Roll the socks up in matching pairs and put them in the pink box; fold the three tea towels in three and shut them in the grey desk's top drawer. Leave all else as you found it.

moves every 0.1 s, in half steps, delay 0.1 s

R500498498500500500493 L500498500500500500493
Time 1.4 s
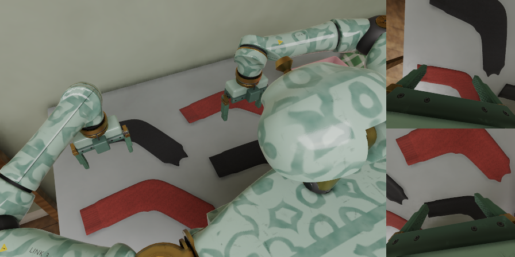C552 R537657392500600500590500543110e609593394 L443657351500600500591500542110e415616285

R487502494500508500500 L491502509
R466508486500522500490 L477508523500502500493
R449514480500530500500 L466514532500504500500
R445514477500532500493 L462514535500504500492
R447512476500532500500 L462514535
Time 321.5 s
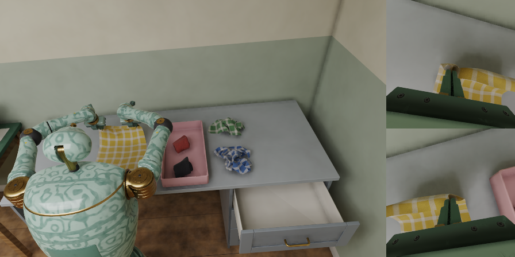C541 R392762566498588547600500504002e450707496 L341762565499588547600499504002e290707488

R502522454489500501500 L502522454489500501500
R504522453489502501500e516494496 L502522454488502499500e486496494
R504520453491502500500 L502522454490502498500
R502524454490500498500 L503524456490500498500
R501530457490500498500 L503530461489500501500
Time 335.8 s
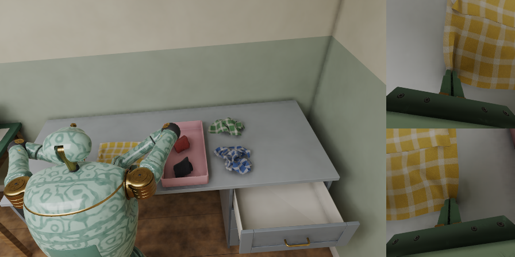C541 R395792492499593538600499503002e458714494 L343792492502593538600500495002e274717481

hold
hold
hold
R499492503496504500500 L499490503493494499500
R499476507491506500500 L500476509488488499500
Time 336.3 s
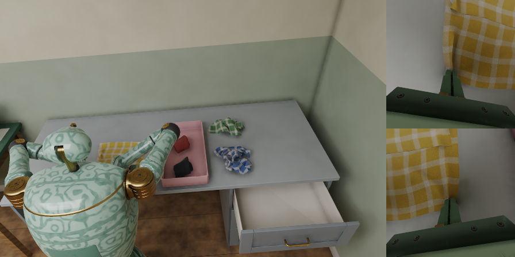C541 R394792492499593538600499503002e458714494 L343792492502592538600500495002e275717482

R499458521484504499500 L499458521482490500500
R500446531479502499500 L499446530478496500500
R498440537476502501500 L498440537476498501500
R499442538476500501500 L501440538477500498500
R499448543476500501500 L500448540477500498500
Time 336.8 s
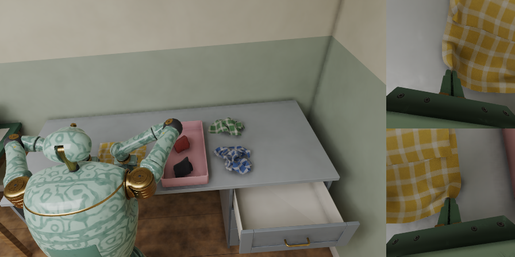C541 R394780499500598521600500500002e463703491 L343780498499598521600500501002e274705481

R500458545475500499500 L500458545475500499500
R499464547475500499500 L499464547475500499500
R500466549478500500500 L500464549476500501500
R500466549478500500500 L499464547478500500500
R499466543478500500500 L499466543479500499500
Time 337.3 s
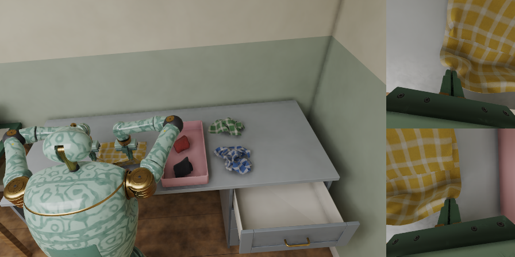C541 R394769511500600500600500501002e462700492 L343769511500600499600500500002e278701483

R500478527 L500478527487500500500
R500492509496500500500 L501492511
hold
hold
R500500500
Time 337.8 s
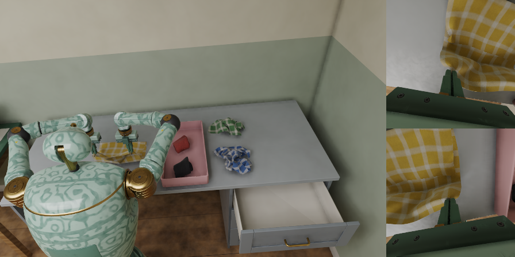C541 R393765516500600491600500501002e460699492 L343765515500600491600500500002e281700484

hold
hold
hold
B501500500
B503500500
B507500500
